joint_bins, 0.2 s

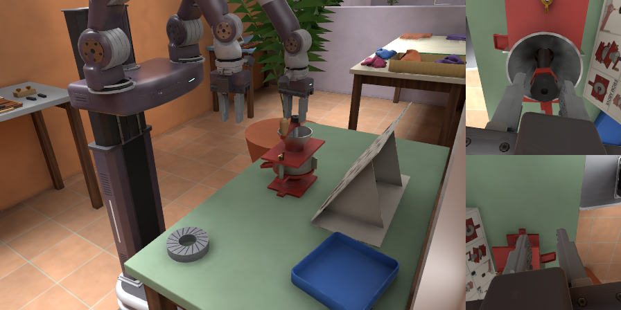R joints -13 18 19 112 0 30 101, 396 -110 306, 1 0 -100, -100 -4 -1, 32. L joints -10 36 25 80 -1 38 85, 502 110 246, 1 0 -100, 96 -27 0, 42. Torso joints 845. Base. Camera 804 -874 622, -43 79 -44, 89 46 -4

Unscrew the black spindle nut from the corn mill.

128 128 128 128 128 128 128 87 128 128 128 128 129 128 37 115 128 128 128 128
